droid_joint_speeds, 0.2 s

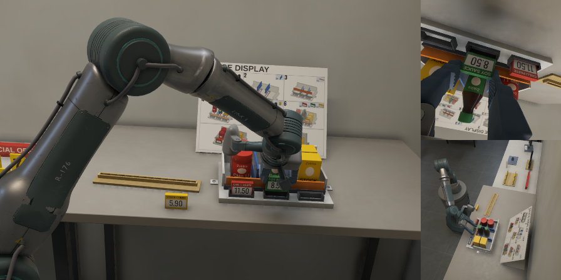R joints 91 29 96 53 45 -94, 163 -650 71, 57 -35 -75, 53 85 0, 55. Torso joints 22. Base. Camera -615 10 581, 78 -49 -38, -51 -86 5

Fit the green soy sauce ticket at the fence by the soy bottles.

[-0.01, 0.04, 0.01, -0.02, -0.04, -0.01, 0.47, 0.000, 0.000, 0.000, 0.00]
